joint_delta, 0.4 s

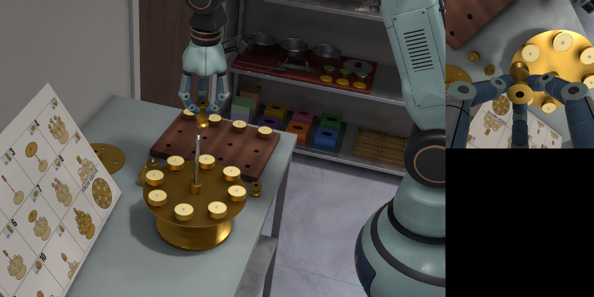R joints 22 11 101 3 61 -118, 421 -165 241, 0 -1 -100, -9 100 -1, 15, tips 0 -16 146, 13 8 146, -12 7 146. Torso joints 279. Base. Camera 394 942 901, -2 -82 -57, -100 -2 6

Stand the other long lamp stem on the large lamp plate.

R414443471494585525485t500511494i487492493m513491492
